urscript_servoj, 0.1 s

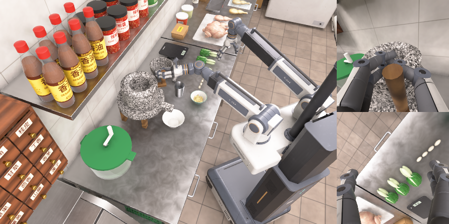R joints -14 102 227 0 -103 -76, 664 -13 231, 0 0 -100, 0 100 0, 126, tips 0 -75 146, 12 74 147, -12 74 147. L joints 19 95 40 -77 -53 155, 565 551 346, 33 94 -12, 91 -35 -24, 0, tips 0 -3 141, 12 -2 144, -12 0 145. Torso joints 677. Camera -446 923 1349, 57 -25 -79, -40 -92 1
servoj([-0.2498, 1.7889, 0.227, 0.0000, -1.7898, -1.3212]) # right
rq_move(0) # right
set_thumb([0.000, -0.075, 0.146]) # right
set_index([0.012, 0.074, 0.147]) # right
set_middle([-0.012, 0.074, 0.147]) # right
servoj([0.3357, 1.6592, 0.040, -1.3506, -0.9232, 2.6991]) # left
rq_move(255) # left
set_thumb([0.000, -0.003, 0.141]) # left
set_index([0.012, -0.002, 0.144]) # left
set_middle([-0.012, 0.000, 0.145]) # left
set_torso([0.677])

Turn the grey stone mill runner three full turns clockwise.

servoj([-0.2500, 1.7900, 0.227, -0.0001, -1.7904, -1.3206]) # right
servoj([0.3953, 1.6649, 0.019, -1.3567, -0.9685, 2.7029]) # left
set_thumb([0.000, -0.024, 0.126]) # left
set_index([0.012, 0.016, 0.133]) # left
set_middle([-0.012, 0.022, 0.132]) # left
